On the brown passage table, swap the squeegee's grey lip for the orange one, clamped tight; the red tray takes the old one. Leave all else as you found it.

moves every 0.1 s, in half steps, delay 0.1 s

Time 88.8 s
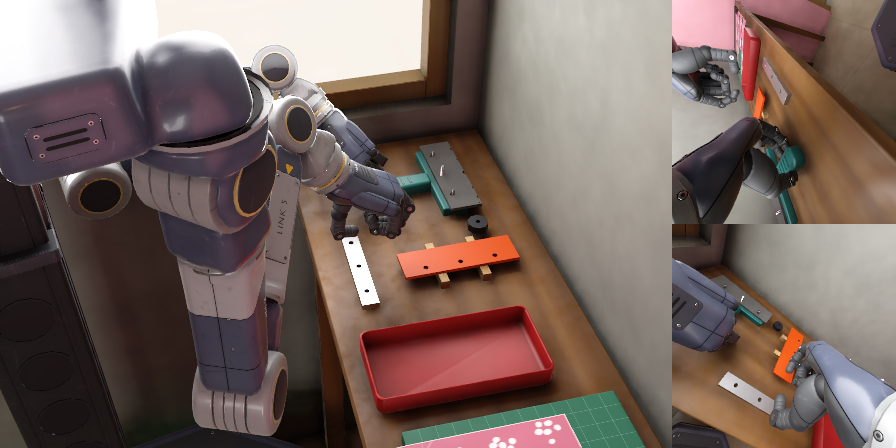C541 R503693463500600501598500521020t516522607i517571607m506543574r490540566l479539559e464688393 L505705503558576528469488594026t515475624i524434625m507434625r490457556l478458551e404686487

hold
hold
hold
hold
Rt500499501i500501502m500500501
Rt501495508i499508511m499501512r500499505l500500501
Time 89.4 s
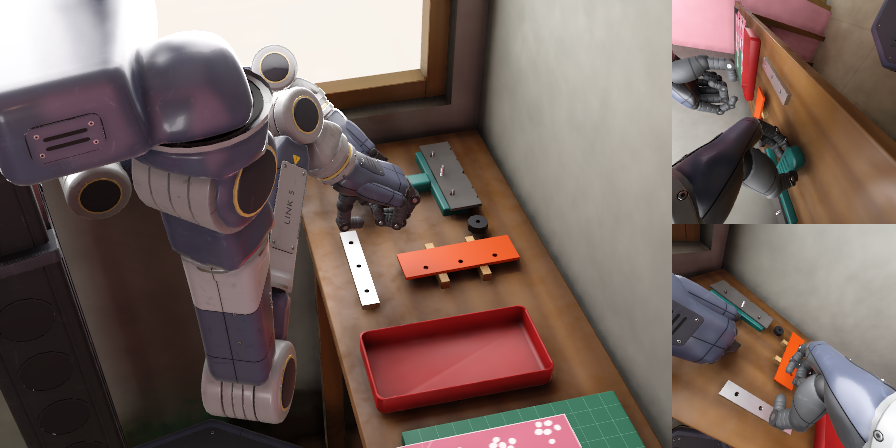C541 R504693465500600501598500521020t516522607i517571607m506543574r490540566l479539559e467688397 L505705503558576528469488594026t515475624i524433625m507434625r490457556l478458551e404686487

Rt502483516i501521517m498515535r499501525l501498514
Rt500472515i503527513m498537546r497526550l499509538
Rt500473507i504521505m499557536r496555549l493541546
Rt498484501i504509501m500543516r498563527l491562528
Rt498492499i502505499m500525502r500537506l495550506
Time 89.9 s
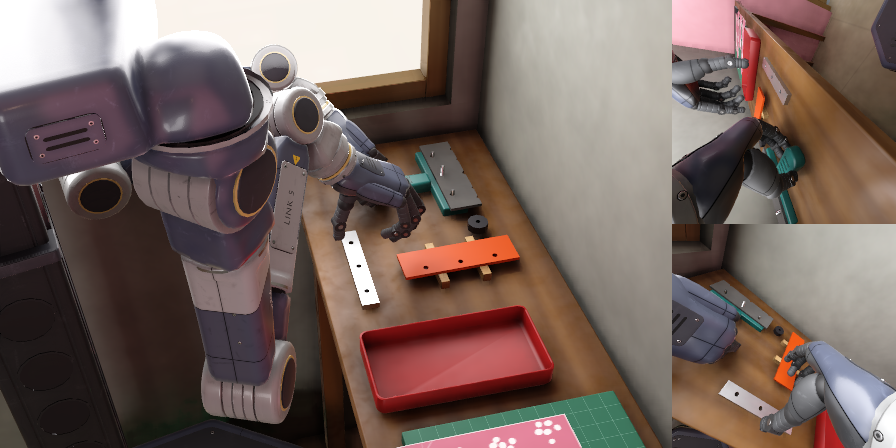C541 R504693465500600501598500521088t517492624i519602625m504588625r487577622l475562607e466688397 L505705503558576528469488594026t516475624i524433625m507434625r490457556l478458551e404686487

Ri501503499m500512499r501517498l499527493
Rm500507500r500507499l500511495
Rr500505499
R503500501t500509501i500497500m500493500r500495500l500494503
R515500512t500516501i500490500m500488500r500489500l501490505
